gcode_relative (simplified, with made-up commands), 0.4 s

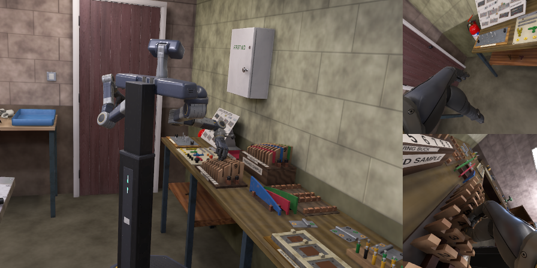R 375 -177 82, -32 -1 -95, -44 -88 15, 1, tips 15 39 124, 23 55 125, 6 54 124, -10 43 56, -22 41 51. L 221 611 288, -1 0 -100, -97 -26 1, 96, tips 15 12 123, 21 -106 124, 4 -106 125, -13 -107 122, -28 -104 102. Base. Camera -1326 -1453 710, 74 63 -22, 66 -75 7

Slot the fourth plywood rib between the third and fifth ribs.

T1 G91 G1 X-0.1 Y-0.3 Z-0.1 A0.0 B0.0 C0.0 S19.3
T1 M100 (thumb) -0.9 -17.2 3.7
T1 M100 (index) 0.6 12.4 1.5
T1 M100 (middle) 0.7 12.3 2.9
T1 M100 (ring) 0.1 -2.2 7.1
T1 M100 (little) 1.0 -2.6 6.6
